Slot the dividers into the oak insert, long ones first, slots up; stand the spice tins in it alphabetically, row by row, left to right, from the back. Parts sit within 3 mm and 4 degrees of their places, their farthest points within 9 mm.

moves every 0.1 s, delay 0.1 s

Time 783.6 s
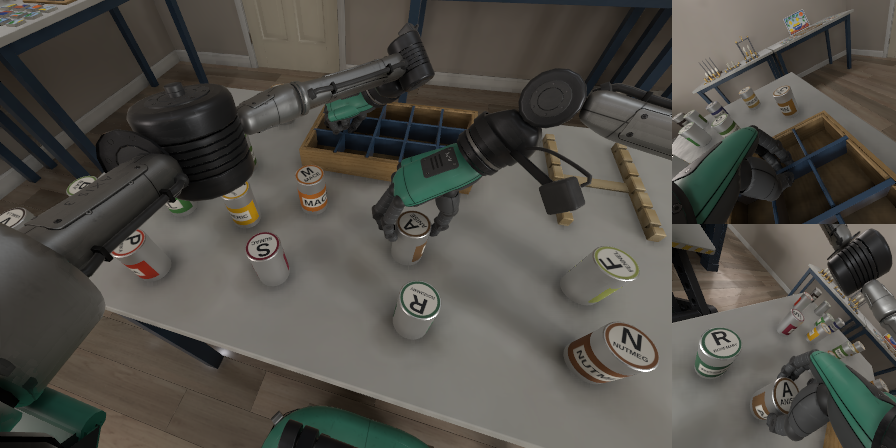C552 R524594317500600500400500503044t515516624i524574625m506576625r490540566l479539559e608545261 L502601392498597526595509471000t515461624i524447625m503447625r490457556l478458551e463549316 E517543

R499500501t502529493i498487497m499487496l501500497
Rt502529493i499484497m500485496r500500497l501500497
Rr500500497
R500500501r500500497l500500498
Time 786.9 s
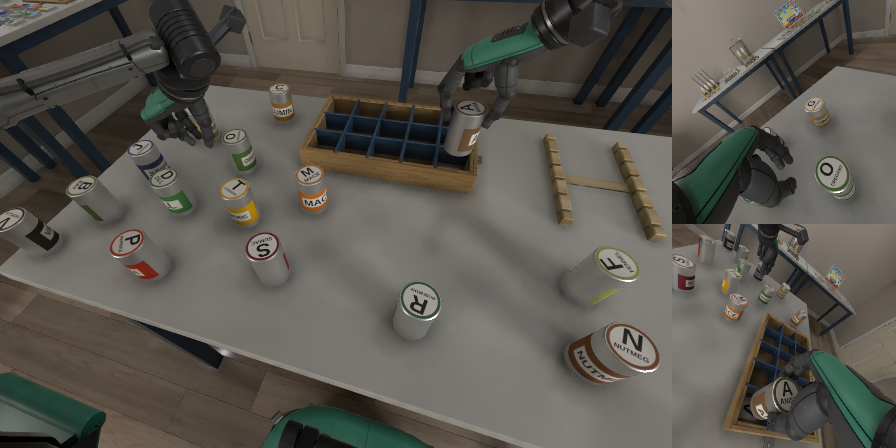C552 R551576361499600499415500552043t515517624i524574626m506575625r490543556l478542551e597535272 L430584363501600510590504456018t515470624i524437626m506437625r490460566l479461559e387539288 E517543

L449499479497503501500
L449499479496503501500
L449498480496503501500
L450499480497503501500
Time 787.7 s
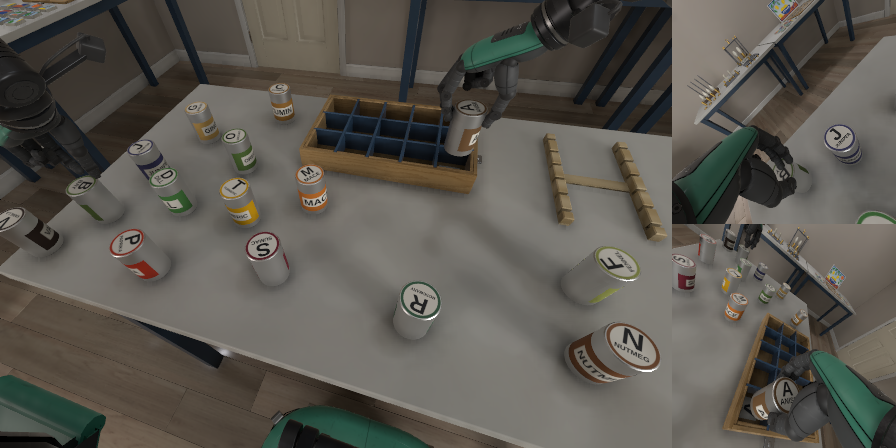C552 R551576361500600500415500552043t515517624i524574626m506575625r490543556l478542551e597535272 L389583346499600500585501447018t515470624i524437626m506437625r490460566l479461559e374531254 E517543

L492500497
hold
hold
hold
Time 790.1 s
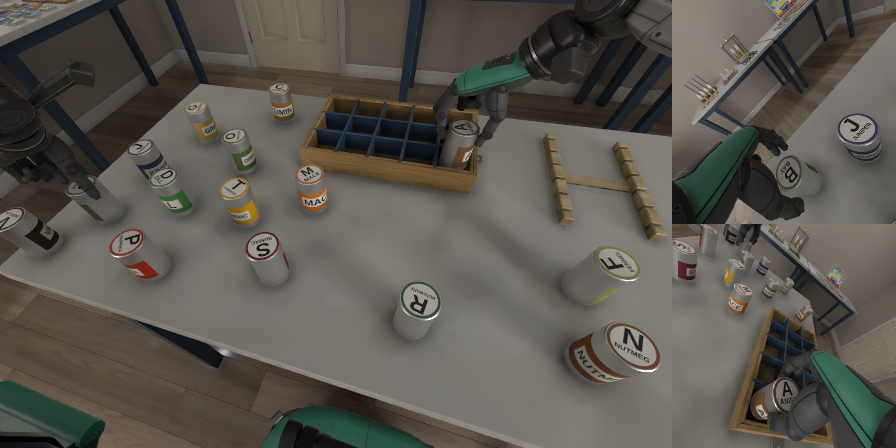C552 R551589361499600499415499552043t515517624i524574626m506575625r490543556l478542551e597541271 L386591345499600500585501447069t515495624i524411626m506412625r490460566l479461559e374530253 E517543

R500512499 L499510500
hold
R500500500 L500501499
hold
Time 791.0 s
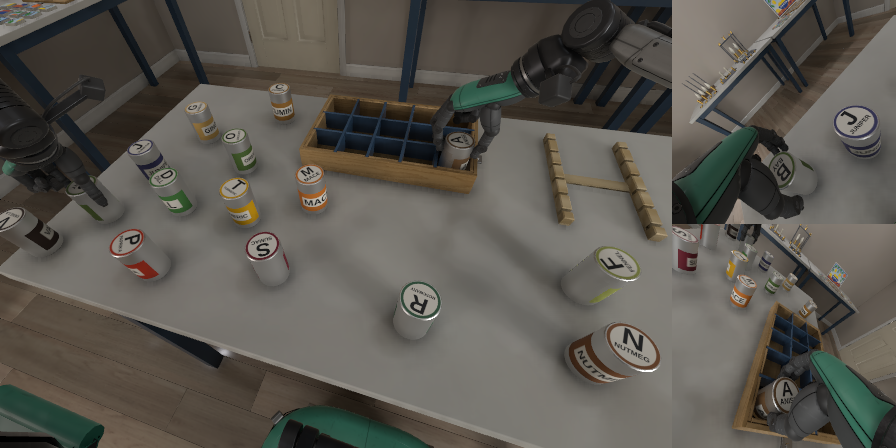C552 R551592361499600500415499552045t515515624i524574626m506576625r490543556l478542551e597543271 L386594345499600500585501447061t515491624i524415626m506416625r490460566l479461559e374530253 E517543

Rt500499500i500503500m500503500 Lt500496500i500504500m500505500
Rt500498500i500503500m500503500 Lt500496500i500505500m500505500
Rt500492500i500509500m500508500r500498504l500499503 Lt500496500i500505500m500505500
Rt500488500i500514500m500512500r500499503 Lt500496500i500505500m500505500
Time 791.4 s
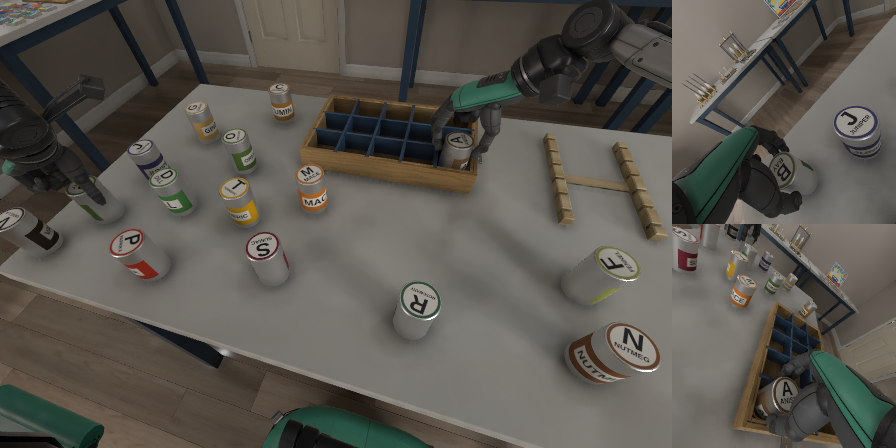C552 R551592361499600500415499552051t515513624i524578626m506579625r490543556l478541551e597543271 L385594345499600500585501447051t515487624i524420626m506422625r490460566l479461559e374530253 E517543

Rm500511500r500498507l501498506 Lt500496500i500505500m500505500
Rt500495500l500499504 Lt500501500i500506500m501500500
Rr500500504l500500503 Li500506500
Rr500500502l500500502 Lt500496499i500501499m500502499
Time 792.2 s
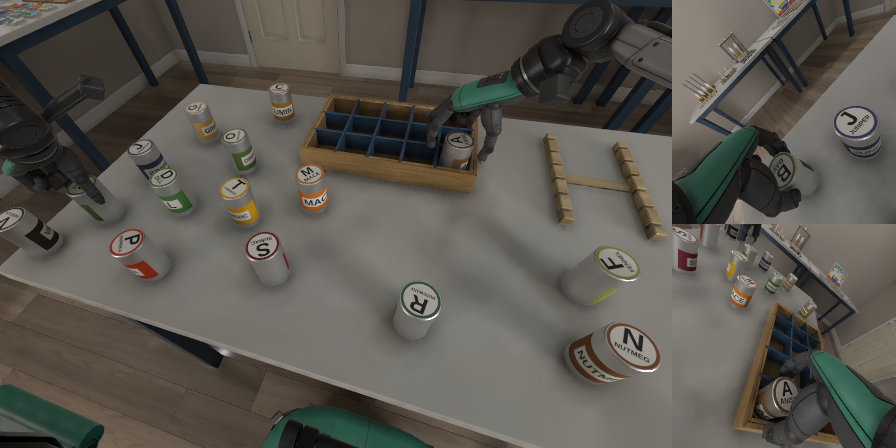C552 R551592361499600500415499552074t515502624i524591626m506591625r490541565l479539559e597543271 L386594345499600500585501447044t515484624i524425625m506425625r490460564l479461557e374530253 E517543

R502481496499499500500l500500501e503488498 L506475501500502500500i499509499r500500497
R507477488 L517464502500506500500l501499498
R514479476497497501500 L529460503500510500500r500500497l500500498
R522489463495495503500 L538461504500513500500
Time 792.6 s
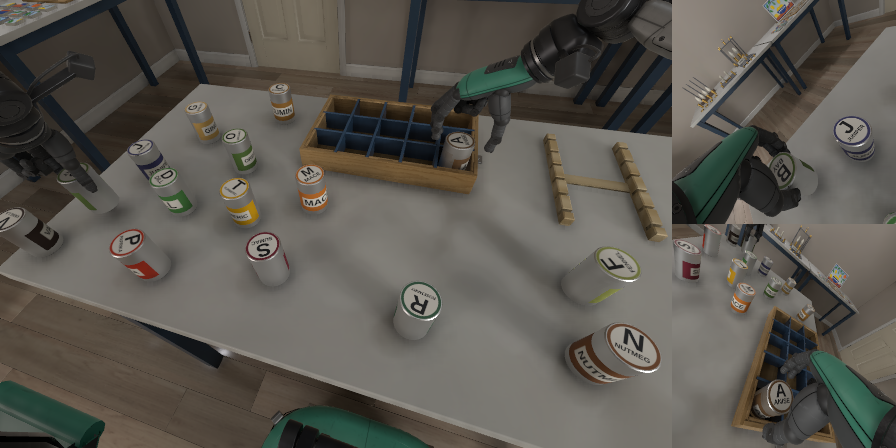C552 R553584358499600498414500551074t515502624i524591626m506592625r490541566l479539560e602539268 L390582346499600500582501443044t515484624i524426626m506425625r490460561l479460555e374530254 E517543

R527497455494494503500 L545467506500516500500r500499497l500500498
R529500451494494503500 L550475507500518500500
R529500449493494503500e527501464 L552484508500518500500
R529500449492494503500e523499464 L554492508500519500500r500499498l500499499
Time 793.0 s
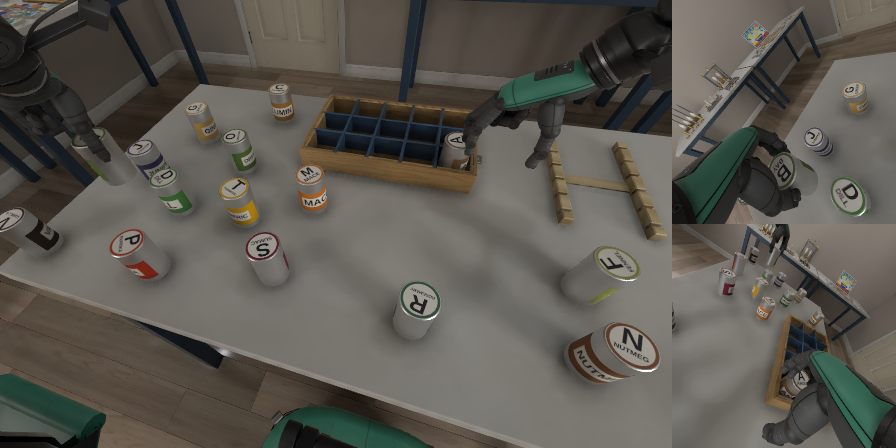C552 R563582339495599490410500544074t515502624i524591626m506592625r490541566l479539560e614540253 L410570348499600500566501425044t515484624i524426626m506425625r490459558l479460552e375532262 E517543

R528500450492493503500e519500466 L555497508500520500500
R528501450492493503500e517500465 L556498508500520500500
R528502450492494502500 L557499508500519500500i499507499r499498499l500499499
R528501451493494502500 L557498509500519499500
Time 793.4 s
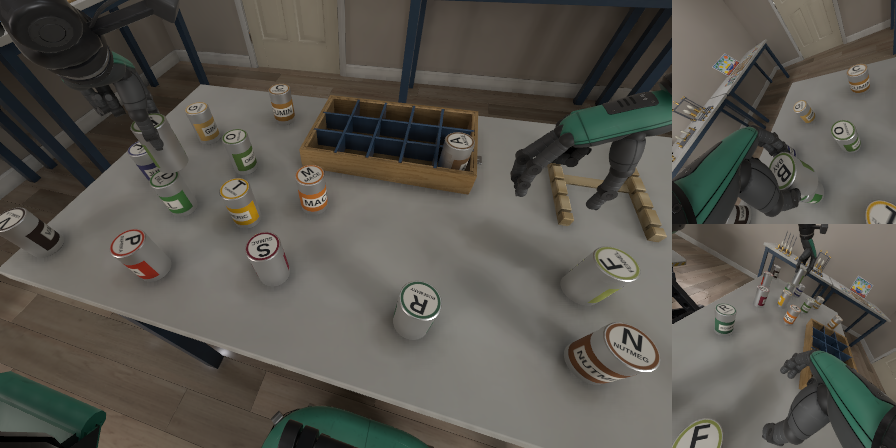C552 R575582317492598480407500536074t515502624i524591626m506592625r490541566l479539560e622540238 L433569352499600500542501409044t515484624i524426626m507425625r490458556l478459551e380535276 E517543

R524500458494494502500 L556498508500520499500e517503533
R518500468495496501500 L555498508500520499500
R511501480496497501500 L555498508500520500500
R505500491 L556499508500519500500
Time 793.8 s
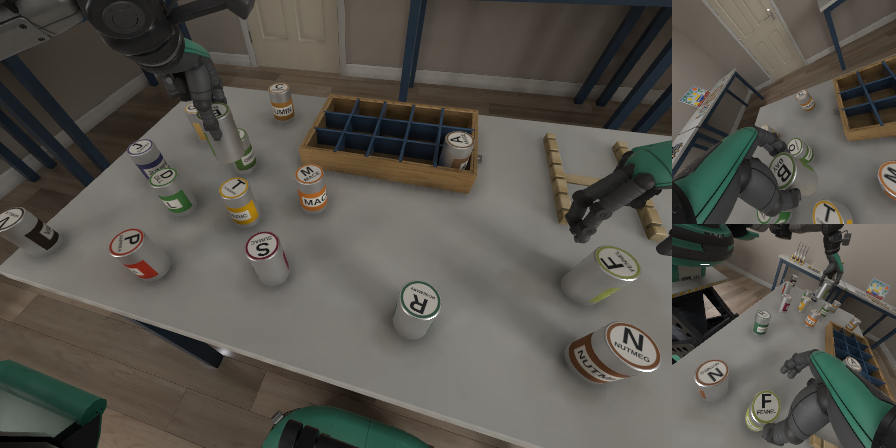C552 R584582301491596472404500529074t515502624i524591626m506592625r490541566l479539560e624539228 L457568355499600500514500401044t515484624i524426626m507425625r490457556l478458551e389536291 E517543

L556499508500519499500
L556499508500520499500
L556498508501520499500e532501527
L556498508501520499500e534500525
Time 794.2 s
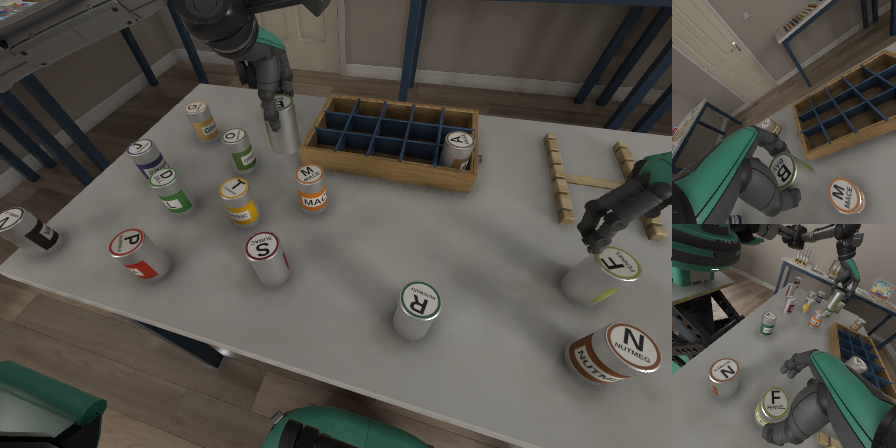C552 R585582299491595471404499528074t515502624i524591626m506592625r490541566l479539560e624539227 L482568359499600499485499401044t515484624i524426626m507425625r490457556l478458551e402538304 E517543

L555498508501519500500e535500523
L555499508500519500500
L556498508500520499500
L556498509500520499500
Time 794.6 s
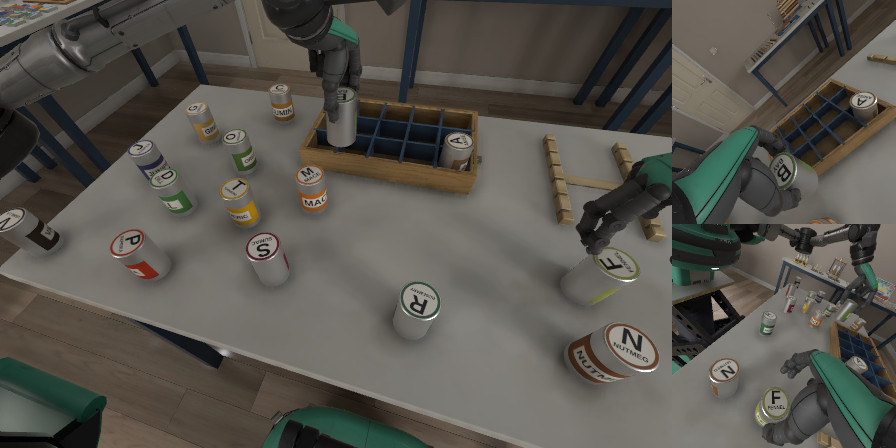C552 R585582300491595471404500528074t515502624i524591626m506592625r490541566l479539560e624540228 L506568362499600499457499410044t515484624i524426626m507425625r490457556l478458551e419538314 E517543

L555498509500519499500
L554498508501519499500e543497511
R500500500 L546498507501516499500
L534498505501512499500
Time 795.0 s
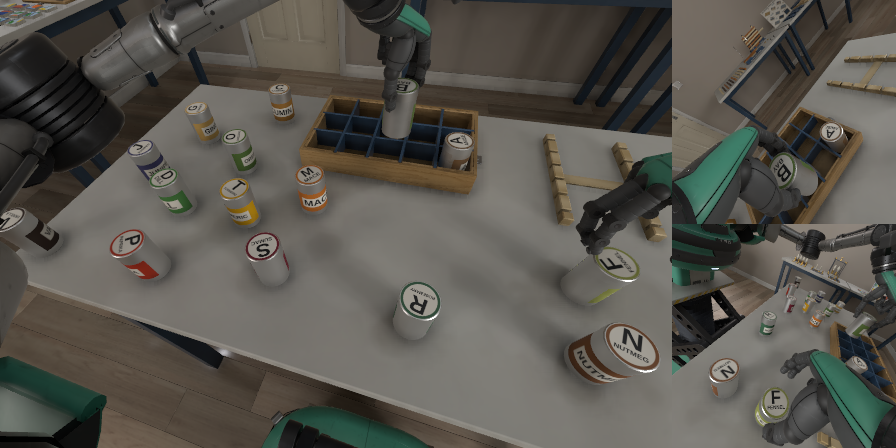C552 R585582300491595471404500528074t515502624i524591626m506592625r490541566l479539560e624540228 L529567365499600500433499426044t515484624i524426626m507425625r490457556l478458551e437538318 E517543

L520499503500507499500
L508499502
hold
hold
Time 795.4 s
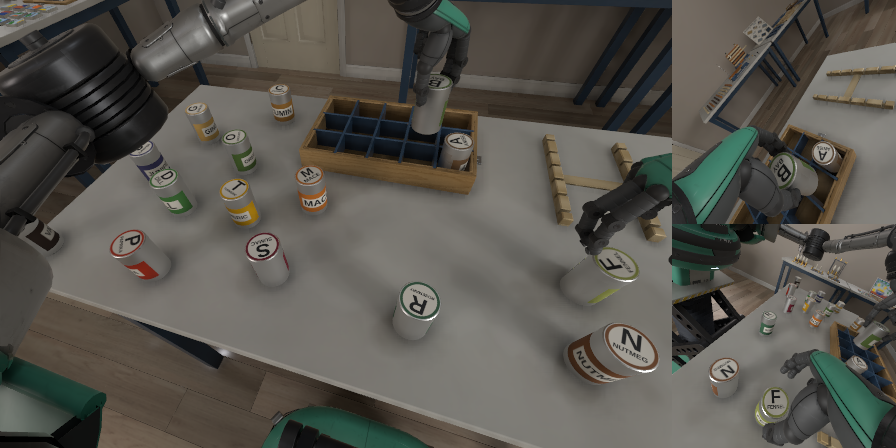C552 R585582300491595471404500528074t515502624i524591626m506592625r490541566l479539560e624540228 L537567367500600499427499432044t515484624i524426626m507425625r490457556l478458551e442538319 E517543

hold
hold
L499508500501500500500
L499519500
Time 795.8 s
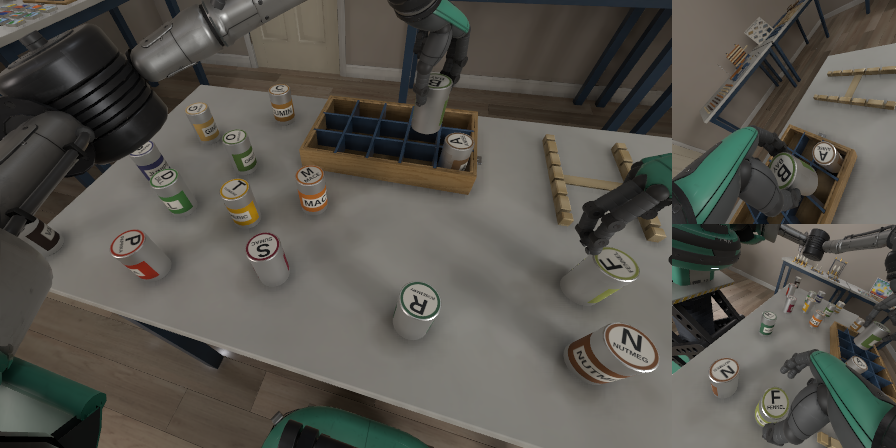C552 R585582300491595471404499528074t515502624i524591626m506592625r490541566l479539560e624540228 L537567367500600500427500432044t515484624i524426626m507425625r490457556l478458551e442539319 E517543

L499534501
L499542501
L500543500
L500535500e497513498
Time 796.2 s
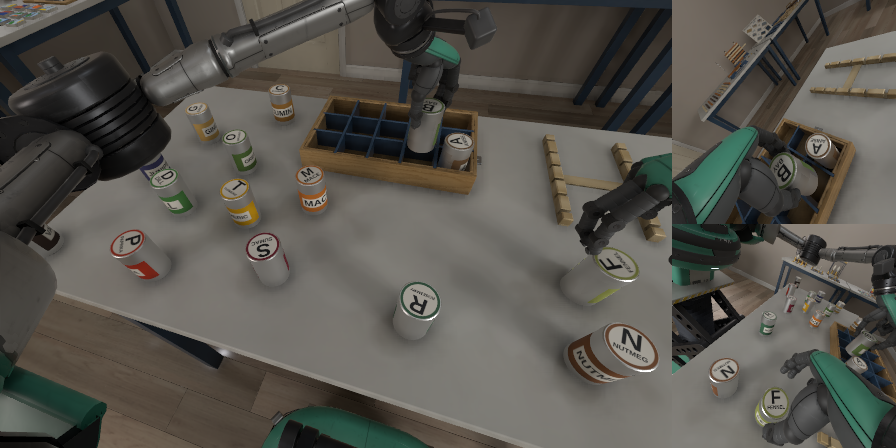C552 R585582300491595471404499528074t515502624i524591626m506592625r490541566l479539560e624540228 L536583367500600500427500432044t515484624i524426626m507425625r490457556l478458551e440546318 E517543

L500525500e498507499
L500516499
L500507499
hold
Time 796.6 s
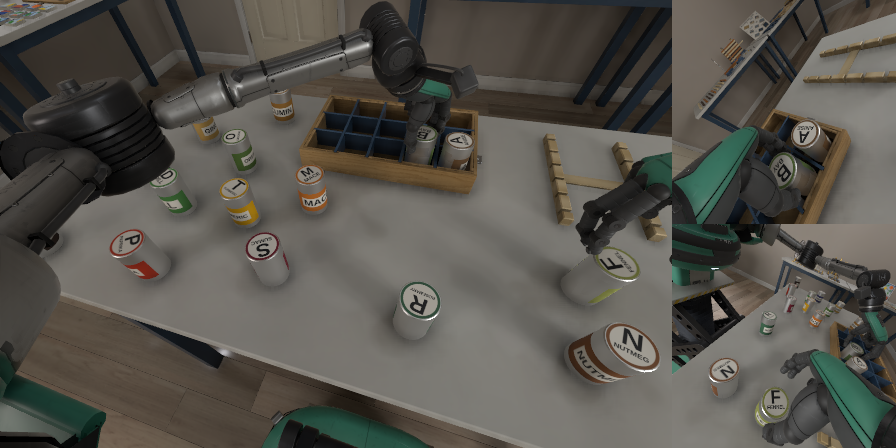C552 R585582300491595471404499528074t515502624i524591626m506592625r490541566l479539560e624540228 L536592367500600500427500432044t515484624i524426626m506425625r490457556l478458551e440549318 E517543

hold
L500502501501500500500
L500504502502500499500
hold
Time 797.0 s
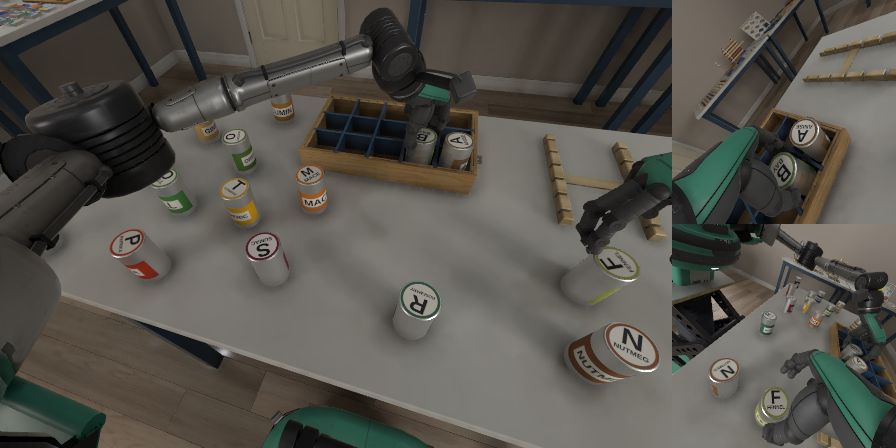C552 R585582300491595471404499528074t515502624i524591626m506592625r490541566l479539560e624540228 L537593367501600502427502432044t515484624i524426626m506426625r490457556l478458551e440549318 E517543

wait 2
L499504501t500488498i500505499m500506498
Lt500496500i500502500m500502500
Lt500501500i500499500m500499500
Lt500501500i500498500m500498500
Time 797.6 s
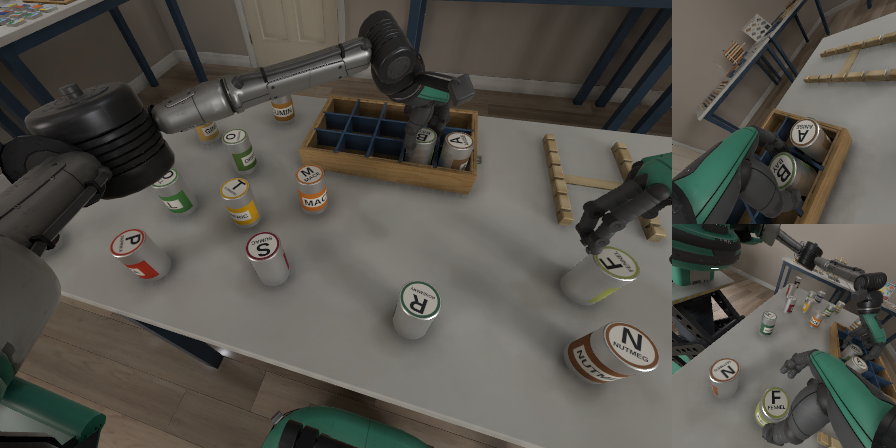C552 R585582300491595471404499528074t515502624i524591626m506592625r490541566l479539560e624540228 L537593368501600502427502432046t515486624i524426626m507425625r490457556l478458551e439549318 E517543

Lt500501500i500498500m500498500
L500500500t500502500i500497500m500498500
L500492499t500505500i500493500m500494500r500501501l500501501
L500483499t500510500i500488500m500489500r500501502
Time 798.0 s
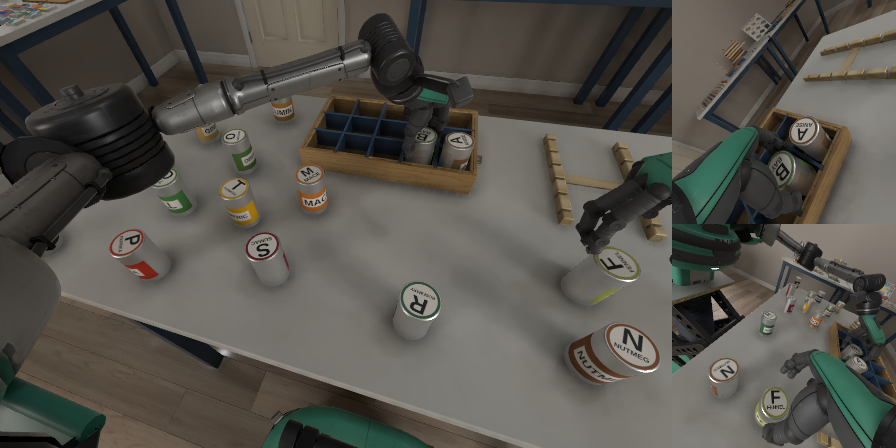C552 R585582300491595471404500528074t515502624i524591626m506592625r490541566l479539560e624540228 L536593367501600502427502432052t515489624i524421626m507422625r490457556l478458551e439549318 E517543

L499476500t500511500i500487500m500487500r500502506l501502505
L498473501t500506500r500501504l501501504
L495479504500498500500r500501506l501501506
L489489508500495500500r500501505
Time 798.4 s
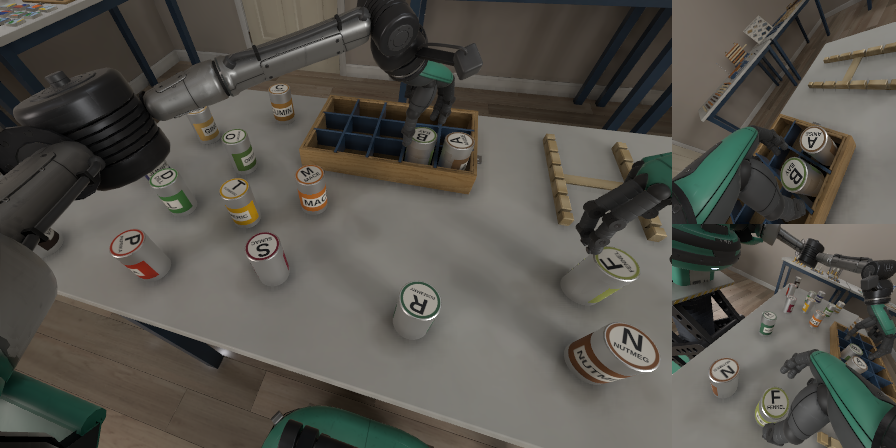C552 R585582300491595471404499528074t515502624i524591626m506592625r490541566l479539560e624540228 L535583368501600502428502431074t515498625i524409626m507409625r490459562l478460556e439545318 E517543

L477497516500490501500l500501504
L466499523500486501500
L459500528500483500500r500500501e481496497
L456500530500482500500l501500500e481495497
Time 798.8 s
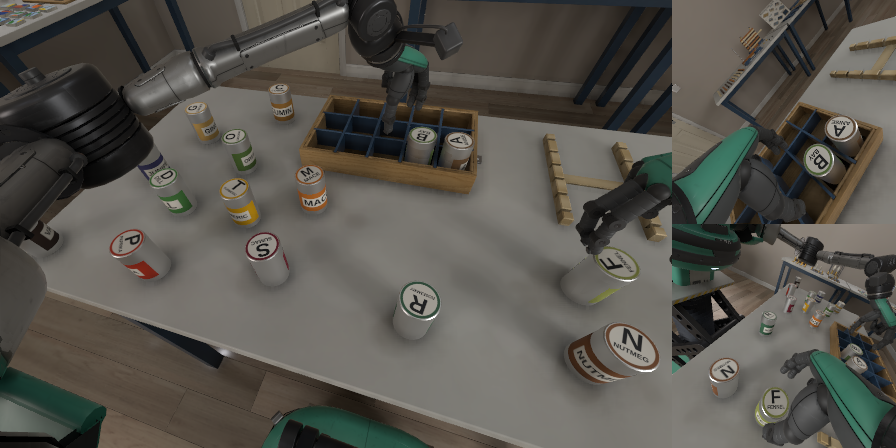C552 R585582300491595471404499528074t515502624i524591626m506592625r490541566l479539560e624540228 L523582377500600502442502418074t515498624i524409626m507409625r490460566l478461560e433544317 E517543

L454500532500481500500e484496497
L454501532499481500500e487498497
L455500532500481500500e489497497
L455500531500481500500
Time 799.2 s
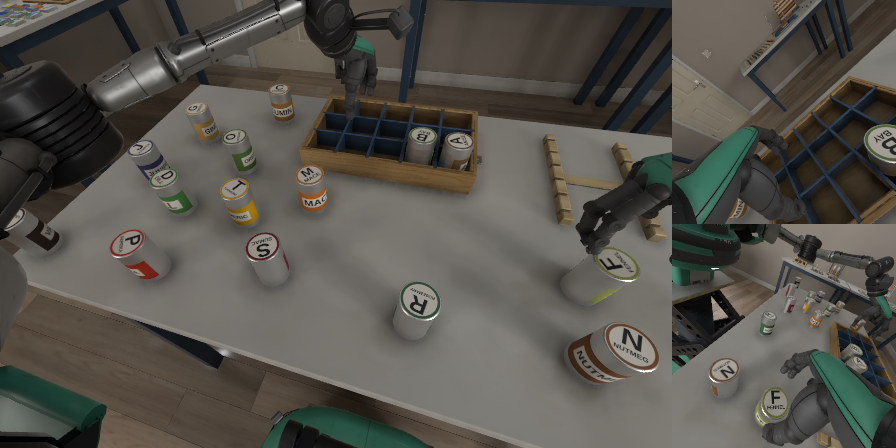C552 R585582300491595471404499528074t515502624i524591626m506592625r490541566l479539560e624540228 L503583391500600501467501406074t515498624i524409626m507409625r490460566l479461560e427543316 E517543

L455500531500482500500
L454500532500482500500
L454500532500481500500
L455500532500481501500
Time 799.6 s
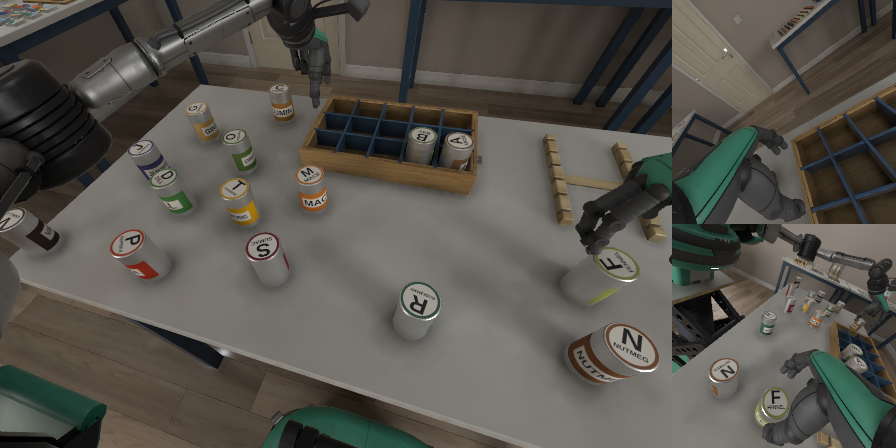C552 R585582300491595471404500528074t515502624i524591626m506592625r490541566l479539560e624540228 L484583405500600501494501400074t515498624i524409626m507409625r490460566l479461560e426543316 E517543

L457500531500482501500
L459500529500483500500e512493504
L468500522500486500500
L477500515500490500500
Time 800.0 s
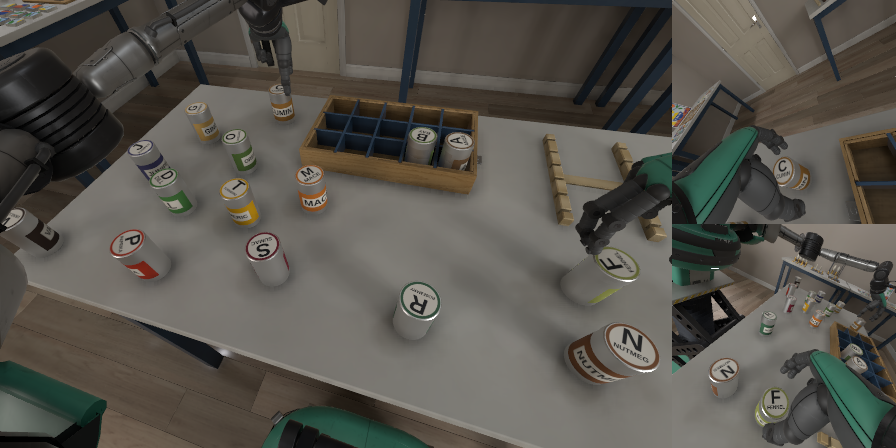C552 R585582300491595471404500528074t515502624i524591626m506592625r490541566l479539560e624540228 L467583417499600500519500402074t515498624i524409626m507409625r490460566l479461560e430540317 E517543

L489500507
hold
L501499500501500501500
hold
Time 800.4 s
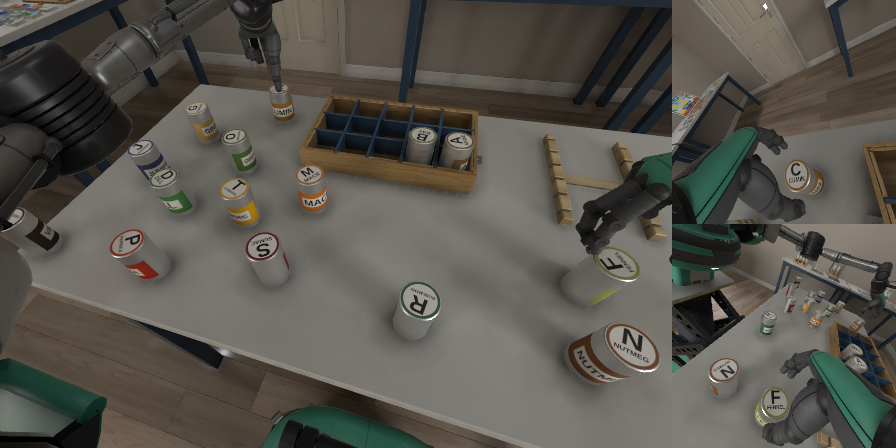C552 R585582300491595471404500528074t515502624i524591626m506592625r490541566l479539560e624540228 L464583419499600500523500403074t515498624i524409626m507409625r490460566l479461560e432540318 E517543

hold
L500506500t500498500i500501500m500503500
L499512501t500495500i500503500m500505500
L499520501
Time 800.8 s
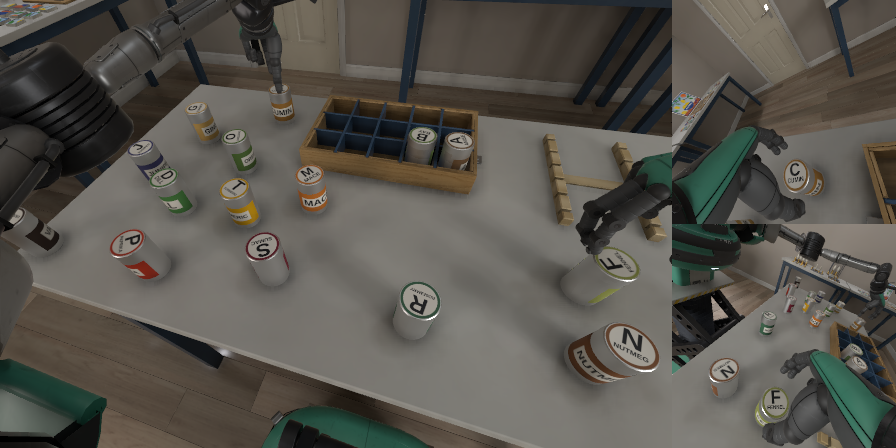C552 R585582300491595471404499528074t515502624i524591626m506592625r490541566l479539560e624540228 L464586419499600500523500403070t515496624i524410626m507412625r490460566l479461560e432541318 E517543

L499523501t500496500i500503500m500505500
L500520500t500496500i500503500m500505500
L500514500t500496500i500503500m500505500
L500507500t500496500i500503500m500505500
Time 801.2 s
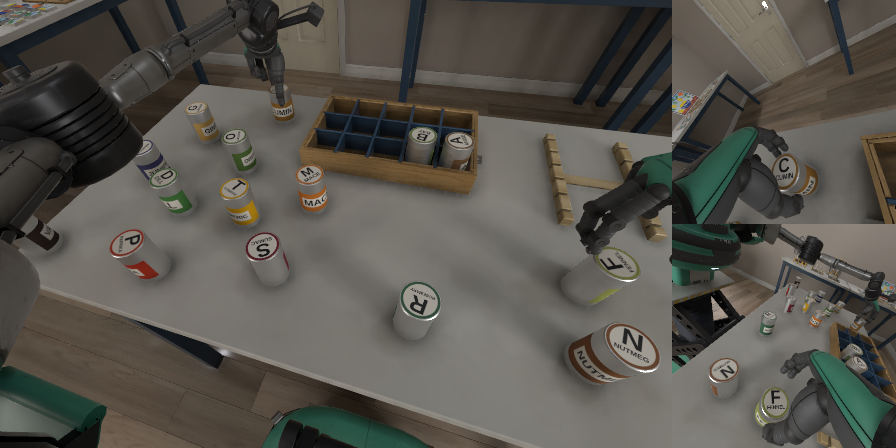C552 R585582300491595471404500528074t515502624i524591626m506592625r490541566l479539560e624540228 L464594419499600500523500403060t515491624i524414626m507418625r490460566l479461560e433545317 E517543

Lt500496500i500504500m500505500
Lt500496500m500505500
Lt500496500i500504500m500505500
Lt500496500i500504500m500505500
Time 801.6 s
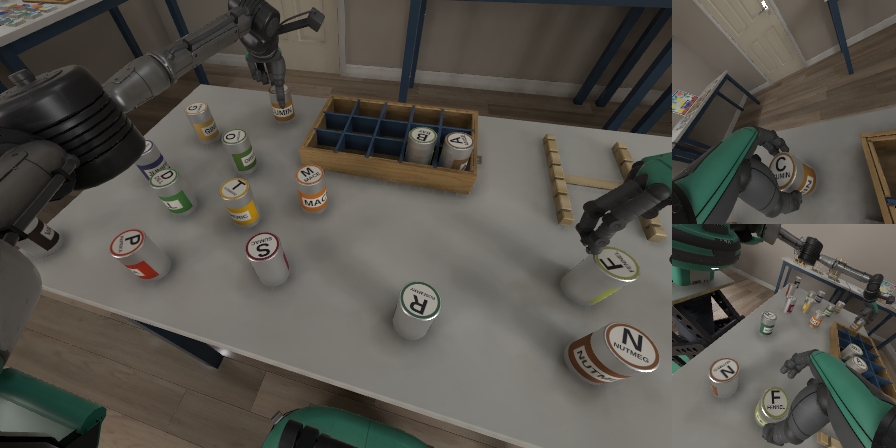C552 R585582300491595471404499528074t515502624i524591626m506592625r490541566l479539560e624540228 L464595419499600500523501403051t515486625i524418626m507424625r490460566l479461560e433545317 E517543

Lt500496500i500504500m500505500
Lt500501500i500505500m500500499
Li500506500
Li500506500
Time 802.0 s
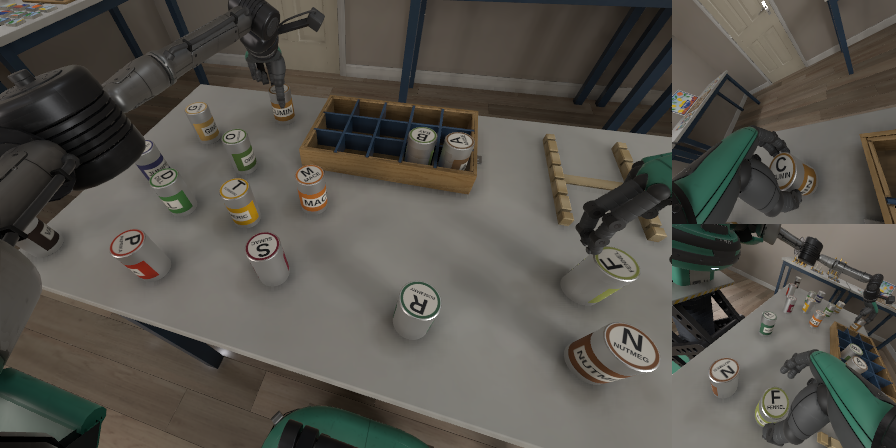C552 R585582300491595471404499528074t515502624i524591626m506592625r490541566l479539560e624540228 L463595419499600500523501403048t515487625i524424626m507425625r490460566l479461560e433545317 E517543

Li500506500
L500498499t500496499i500502499m500501500
L500491499t500489499i499504499m500503500r500500498l500499498
L502483499t501484498i499506498m500506499r500500497l501500497
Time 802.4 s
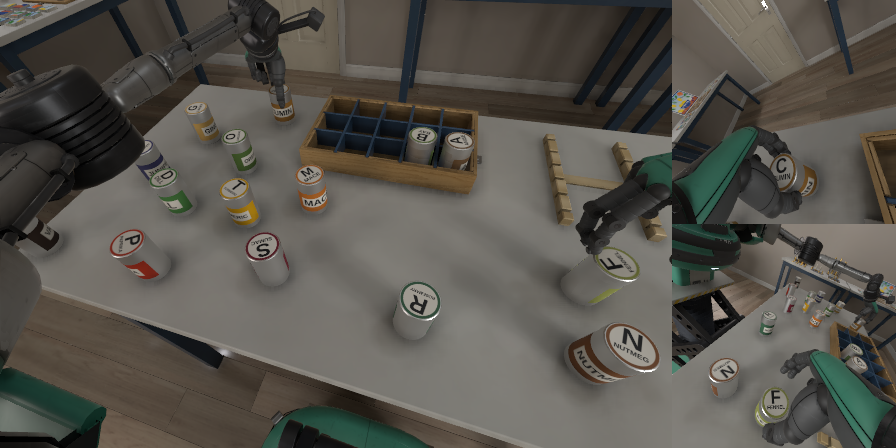C552 R585582300491595471404500528074t515502624i524591626m506592625r490541566l479539560e624540228 L463593419499600500523500403045t515486624i524426626m507425625r490460565l479461559e433545317 E517543

L508474493500503500500t501485498i499508498l501500497
L517468486500507500500t502485498i499510498m500507498r500500497l501500497e487488497
L526469478500511500500r500500497e484489497
L533475472500513500500l500500498e486493497
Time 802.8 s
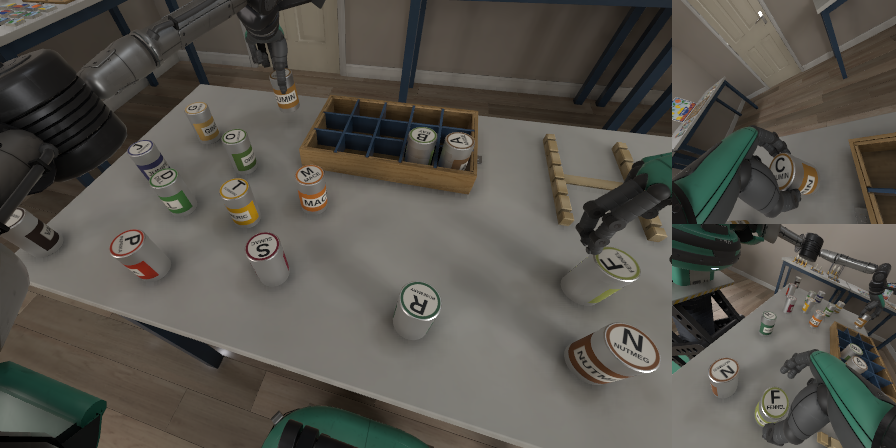C552 R585582300491595471404499528074t515502624i524591626m506592625r490541566l479539560e624540228 L470582414499600501514501401044t515485624i524426625m507426625r490460561l479461555e428540317 E517543

L537482468499514500500t501485498i499509499r500500497l500500498e489496497
L540484467500515500500
L540488466500516500500r500499497l500499498
L540490466499516499500
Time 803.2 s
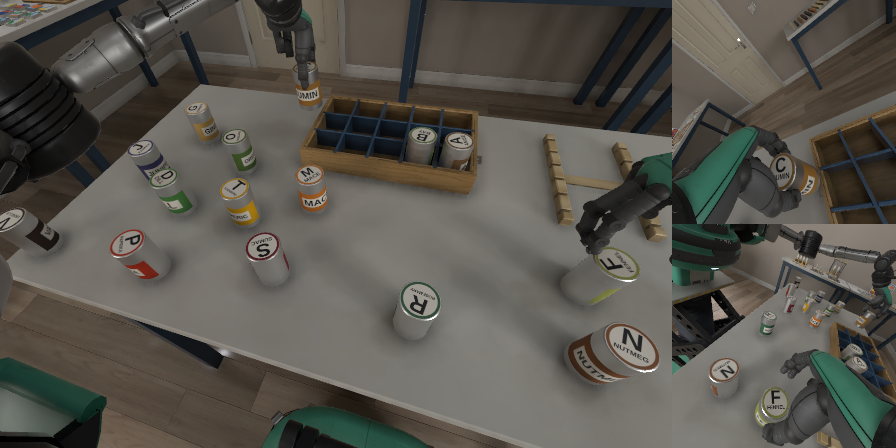C552 R585582300491595471404499528074t515502624i524591626m506592625r490541566l479539560e624540228 L487575400499600501492501400044t515485624i524426626m507426625r490460558l479460553e424539316 E517543

L540491467499516499500
L541491467500516500500r500499499l500499499
L541490467500516500500e506496502
L540490467499516500500
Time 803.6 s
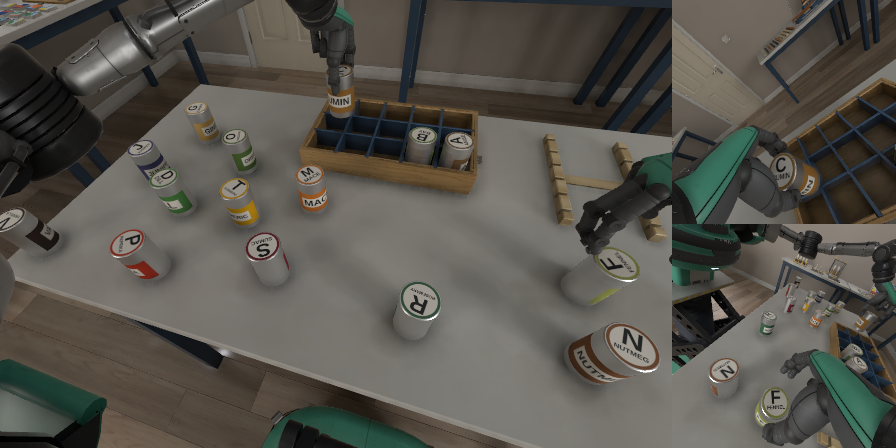C552 R585582300491595471404500528074t515502624i524591626m506592625r490541566l479539560e624540228 L504571386499600502469501405043t515485624i524426626m507427624r490458557l478459552e426539316 E517543

L539490468499515500500m499505499r499499499l500499499
L536491470500514499500
L528493476500512499500
L519495484500508500500
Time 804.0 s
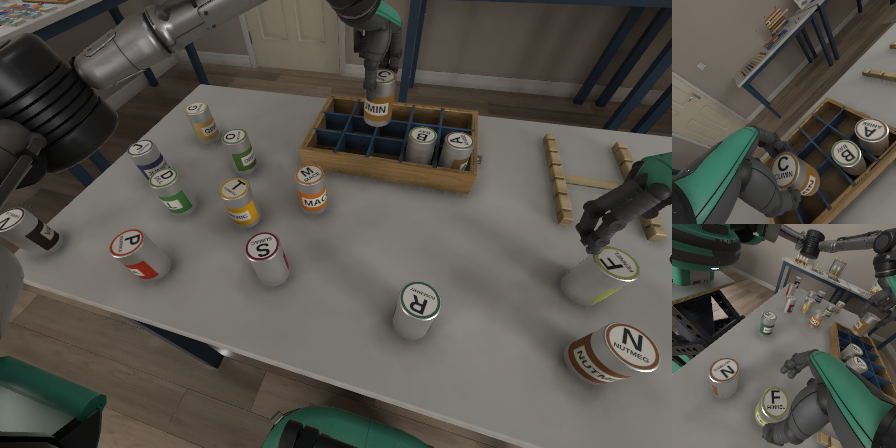C552 R585582300491595471404499528074t515502624i524591626m506592625r490541566l479539560e624540228 L518568374500600501450501413043t515485624i524426626m506427625r490458556l478458551e430539317 E517543

L510497492
hold
hold
hold
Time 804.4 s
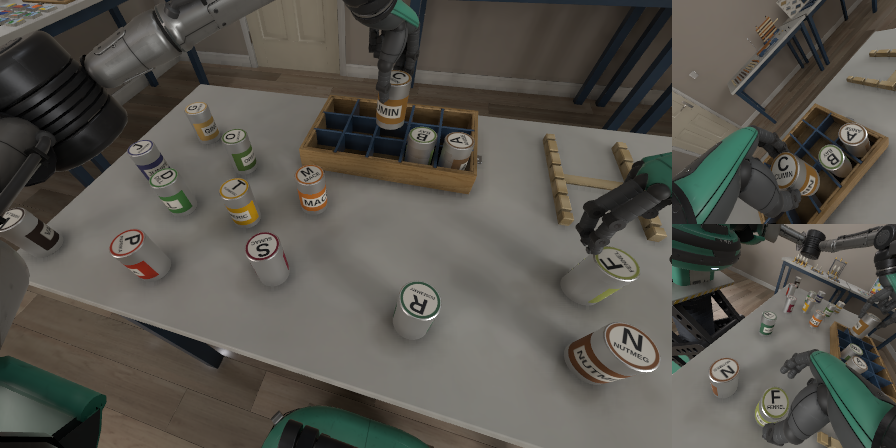C552 R585582300491595471404499528074t515502624i524591626m506592625r490541566l479539560e624540228 L521567371500600501448501415043t515485624i524426626m506427625r489458556l478458551e432539318 E517543

L499509500499501499500
L499519501
L498533502499500498500e494512498
L498542503e493515497
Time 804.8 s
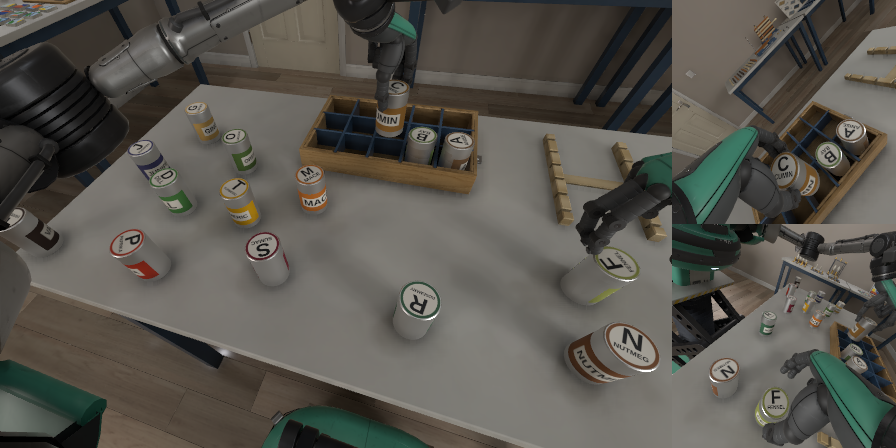C552 R585582300491595471404499528074t515502624i524591626m506592625r490541566l479539560e624540228 L521575372501600500447501415043t515485624i524426626m506427625r489458556l478458551e430542317 E517543

L498542502e495517497
L500535501500500499500e498515497
L500525500e499510498
L500516500
